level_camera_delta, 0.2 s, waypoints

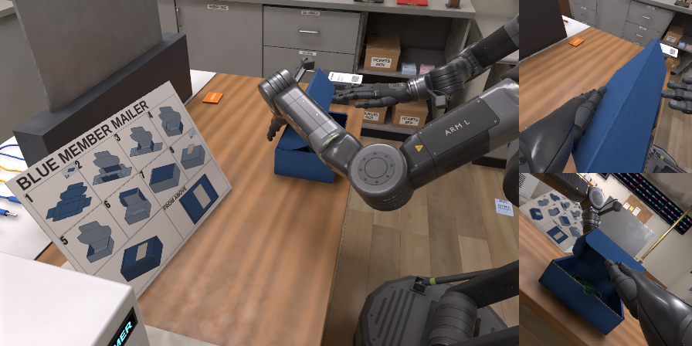R 279 528 954, -47 88 7, -87 -47 12, 26, tips 55 104 74, 27 143 97, 6 147 107, -17 143 100, -40 123 85. L 119 538 898, 63 77 8, 50 -33 -80, 30, tips 57 -103 74, 27 -144 96, 4 -153 102, -18 -145 97, -40 -123 85. Base. Camera 637, 0 59 81, 100 0 0

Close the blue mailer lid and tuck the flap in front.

R500473505499505501501i500500500m498502498r500503496l500499500 L501501500499500500499t499500500i500500500m500500499r500500500l500500500 B500500500
